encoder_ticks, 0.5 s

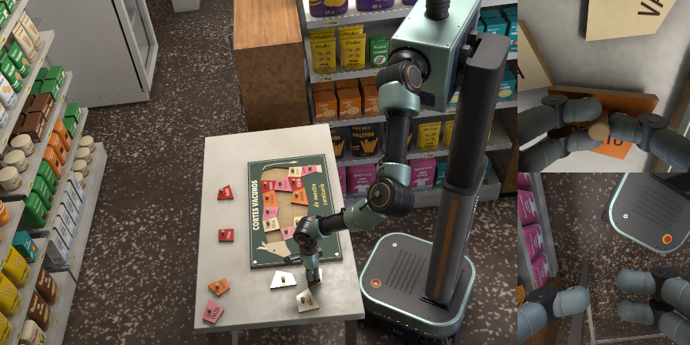R joints -35 3 122 5 -89 -119, 217 -236 898, -4 4 -100, -51 86 6, 18, tips 0 -18 129, 12 17 131, -12 17 130. L joints -34 53 84 57 -52 124, 221 548 841, 0 0 -100, 65 -76 0, 2, tips 0 11 129, 12 -10 130, -12 -8 130. Torso joints 908. Base. Camera -312 1436 2375, 43 -57 -70, -86 -50 -12
1654,2083,3435,2106,1031,695,18,0,-18,129,12,17,131,-12,17,130,1656,2656,3000,2698,1457,3458,2,0,11,129,12,-10,130,-12,-8,130,908,0,0,2048

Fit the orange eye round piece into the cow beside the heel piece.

1654,2084,3435,2107,1031,695,18,0,-18,129,12,17,130,-12,17,130,1660,2700,3142,2670,1371,3589,0,0,10,129,12,-8,130,-12,-6,130,908,0,0,2048
